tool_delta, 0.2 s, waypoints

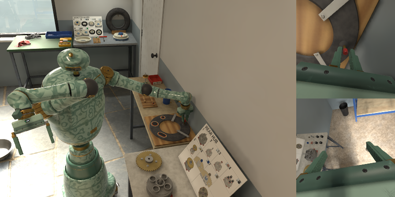R -416 687 666, 40 73 -56, -87 11 -48, 110. L 337 1062 1360, 12 99 3, 92 -12 37, 21. Base. Camera 1131, 3 54 84, 100 -5 0

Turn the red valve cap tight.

R500500500 L500500500500500443500 B500500500
